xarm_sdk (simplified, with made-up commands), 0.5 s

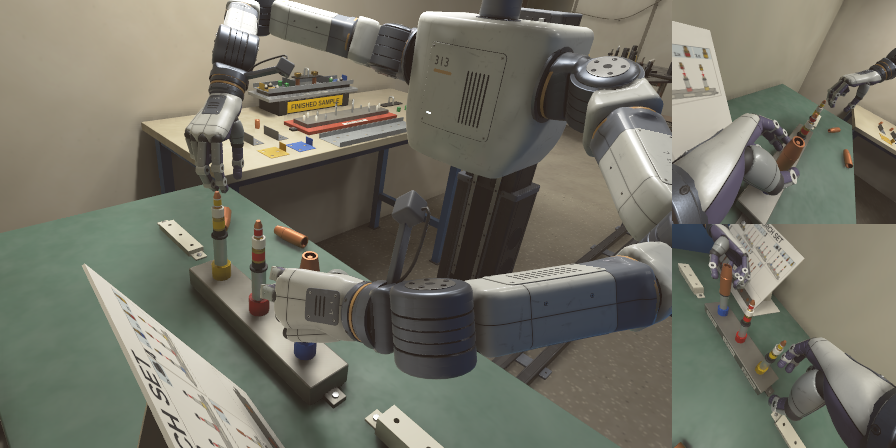R 530 -158 188, -6 11 -99, 87 49 0, 43, tips 15 18 124, 24 76 126, 6 76 125, -9 40 66, -21 39 59. L 579 131 160, -54 -66 -53, -77 64 -1, 36, tips 17 -22 124, 24 -74 125, 5 -72 125, -10 -42 57, -22 -41 52. Base. Camera 879 489 502, -60 -64 -48, -75 66 7
right.set_servo_cartesian([530.0, -158.1, 187.5, 179.8, -7.5, 119.4])
right.set_gripper_position(381)
right.move_thumb(14.8, 17.9, 124.2)
right.move_index(24.2, 75.8, 125.7)
right.move_middle(6.3, 76.1, 124.9)
right.move_ring(-9.5, 40.2, 65.8)
right.move_little(-21.0, 39.0, 59.4)
left.set_servo_cartesian([578.7, 131.3, 159.8, -178.6, -58.0, -131.1])
left.set_gripper_position(320)
left.move_thumb(16.9, -22.1, 123.9)
left.move_index(24.5, -74.0, 125.3)
left.move_middle(4.9, -72.4, 125.0)
left.move_ring(-9.9, -41.7, 57.4)
left.move_little(-22.0, -40.8, 51.5)
base.move(0.0, 0.0, 0.0)

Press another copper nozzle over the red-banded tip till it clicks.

right.set_servo_cartesian([430.7, -174.4, 100.4, 180.2, -22.9, 118.1])
right.set_gripper_position(383)
right.move_thumb(14.9, 17.7, 124.2)
right.move_index(24.2, 75.8, 125.6)
right.move_middle(6.2, 76.2, 124.9)
right.move_ring(-9.5, 40.1, 65.4)
right.move_little(-21.3, 39.4, 59.1)
left.set_servo_cartesian([578.6, 131.7, 158.6, -178.8, -57.9, -131.0])
left.set_gripper_position(335)
left.move_thumb(15.1, -20.5, 124.1)
left.move_index(23.6, -73.7, 125.3)
left.move_middle(5.6, -72.9, 125.0)
left.move_ring(-9.9, -40.7, 64.4)
left.move_little(-21.3, -40.6, 57.7)
base.move(-0.1, 0.0, 0.0)
